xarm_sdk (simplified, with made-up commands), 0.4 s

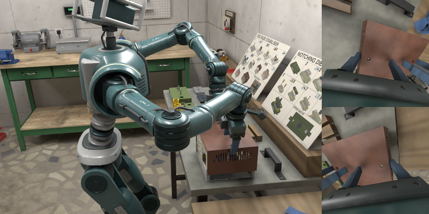R 422 -250 993, 1 30 -95, -2 -95 -30, 82. L 426 -104 995, 0 -29 -96, 0 -96 29, 82. Base. Camera 116 -1168 1524, 7 92 -38, 99 -9 -4
right.set_servo_cartesian([421.9, -249.9, 992.9, -162.5, 0.0, -1.3])
right.set_gripper_position(634)
left.set_servo_cartesian([425.6, -104.5, 994.5, 162.9, -0.1, -0.2])
left.set_gripper_position(633)
base.move(0.0, 0.0, 0.0)

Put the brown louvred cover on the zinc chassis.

right.set_servo_cartesian([419.6, -238.9, 985.8, -160.2, -0.1, -0.9])
right.set_gripper_position(618)
left.set_servo_cartesian([423.1, -114.1, 988.7, 160.3, -0.3, -0.1])
left.set_gripper_position(617)
